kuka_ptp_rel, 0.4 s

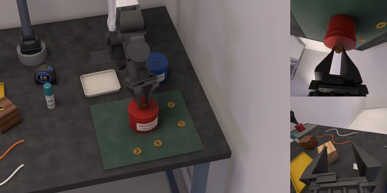R joints -61 15 137 65 16 54, 301 -379 119, 77 60 -22, 61 -79 -3, 75. L joints 0 -7 121 31 95 6, 399 309 94, 57 8 -82, -14 99 1, 23. Camera 1356 94 1136, -68 16 -72, 23 97 0

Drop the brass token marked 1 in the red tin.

L: PTP_REL {A1 0.00, A2 0.19, A3 -0.02, A4 0.06, A5 0.00, A6 0.00}
L: GRIP(36.2)
